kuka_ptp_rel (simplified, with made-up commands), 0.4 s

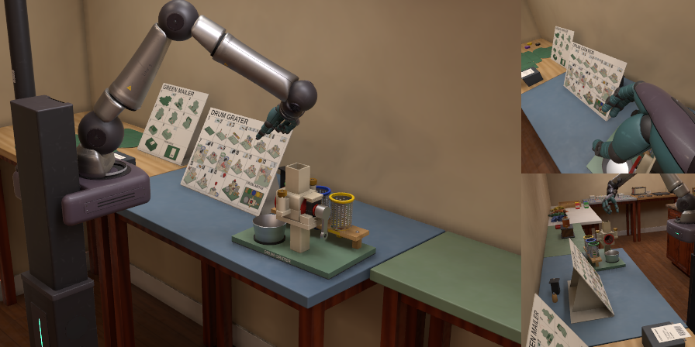R joints 44 37 -5 84 53 90 -77, 454 -191 1232, -23 61 -76, 90 43 8, 44, tips 15 17 125, 24 76 126, 6 76 125, -10 40 66, -22 39 60. Torso joints 854. Base. Camera -859 -1553 1759, 65 68 -32, 72 -69 0

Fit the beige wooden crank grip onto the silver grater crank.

PTP_REL {A1 -3.35, A2 -4.07, A3 2.17, A4 6.10, A5 -2.34, A6 -3.83, A7 -5.14}
GRIP(44.2)
